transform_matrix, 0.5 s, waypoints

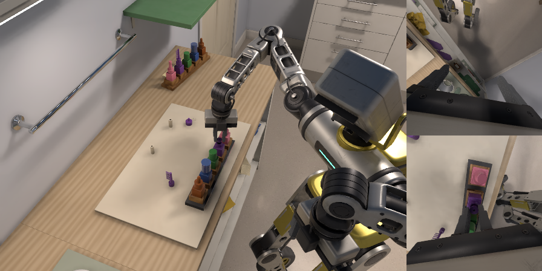R 253 -373 929, 0 0 -100, -94 33 0, 19. L 329 234 1204, 0 0 -100, 0 100 0, 110. Base. Camera 640 445 1837, -26 -66 -70, -94 35 1
right matrix: -0.329 -0.944 -0.002 0.253 -0.944 0.329 0.002 -0.373 -0.001 0.002 -1.000 0.929; gripper: 0.019
left matrix: -1.000 0.000 0.000 0.329 0.000 1.000 -0.001 0.234 0.000 -0.001 -1.000 1.204; gripper: 0.110
base: 0.000 0.000 0.000

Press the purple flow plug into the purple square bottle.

right matrix: -0.328 -0.945 -0.002 0.254 -0.945 0.328 0.002 -0.373 -0.001 0.002 -1.000 0.922; gripper: 0.010
